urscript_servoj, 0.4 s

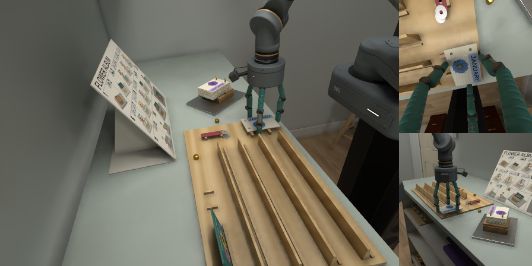R joints -70 118 33 117 -9 34 95, 336 -99 28, 0 -1 -100, 48 -88 0, 87. Torso joints 749. Camera 606 514 461, -9 -81 -58, -98 17 -9
servoj([-1.2199, 2.0538, 0.5744, 2.0496, -0.1633, 0.5976, 1.6610])
rq_move(81)
set_torso([0.749])

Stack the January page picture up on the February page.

servoj([-1.1963, 2.0357, 0.4922, 2.0470, -0.1882, 0.6960, 1.6271])
rq_move(104)
